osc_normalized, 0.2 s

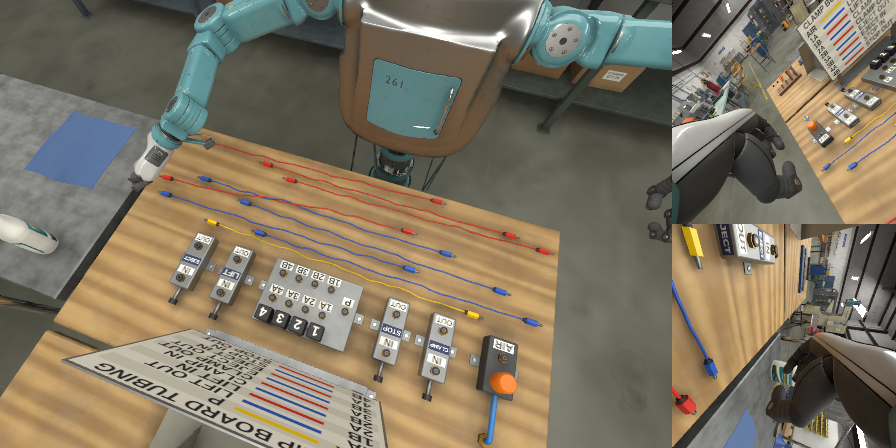R 483 -582 128, 4 -75 -66, 100 5 0, 12, tips 17 28 107, 18 66 108, 6 44 74. L 390 412 362, 0 0 -100, -100 0 0, 12, tips 17 -28 106, 18 -66 107, 6 -43 74. Base. Camera 746 30 806, -39 -14 -91, -33 94 0

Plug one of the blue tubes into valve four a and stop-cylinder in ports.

[-0.026, -0.016, -0.007, 0.015, -0.005, -0.036, 0.74, 0.000, 0.000, 0.000, 0.000, 0.000, 0.000, 0.000, 0.000, 0.000, 0.000, 0.000, 0.000, 0.000, 0.000, 0.000, 0.75, 0.000, 0.000, 0.000, 0.000, 0.000, 0.000, 0.000, 0.000, 0.000, 0.000, 0.000, 0.000]
